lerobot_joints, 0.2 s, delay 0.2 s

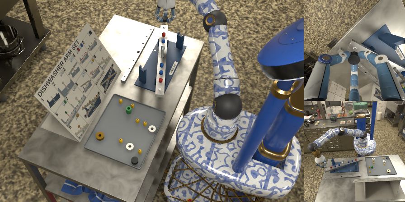R joints 65 59 52 46 -43 89 -137, 479 -446 125, 0 0 -100, -29 96 0, 22, tips 0 -19 146, 16 9 146, -17 10 145. Torso joints 524. Base. Camera 82 837 1360, 18 -53 -83, -93 -37 3
{"j1.pos": 65.3, "j2.pos": 59.2, "j3.pos": 52.2, "j4.pos": 46.2, "j5.pos": -42.5, "j6.pos": 88.5, "j7.pos": -137.1, "grip.pos": 16, "thumb_x.pos": 0.0, "thumb_y.pos": -19.3, "thumb_z.pos": 145.7, "index_x.pos": 15.9, "index_y.pos": 9.2, "index_z.pos": 145.8, "middle_x.pos": -17.2, "middle_y.pos": 9.7, "middle_z.pos": 145.4, "t1.pos": 524.3, "forward.pos": 0.0, "left.pos": 0.0, "turn_left.pos": 0.0}

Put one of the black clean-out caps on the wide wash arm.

{"j1.pos": 66.8, "j2.pos": 59.7, "j3.pos": 54.3, "j4.pos": 49.2, "j5.pos": -44.3, "j6.pos": 86.9, "j7.pos": -135.4, "grip.pos": 5, "thumb_x.pos": 0.0, "thumb_y.pos": 0.1, "thumb_z.pos": 136.3, "index_x.pos": -7.1, "index_y.pos": -6.8, "index_z.pos": 129.9, "middle_x.pos": 6.1, "middle_y.pos": -4.9, "middle_z.pos": 130.4, "t1.pos": 523.9, "forward.pos": 0.0, "left.pos": 0.0, "turn_left.pos": 0.0}
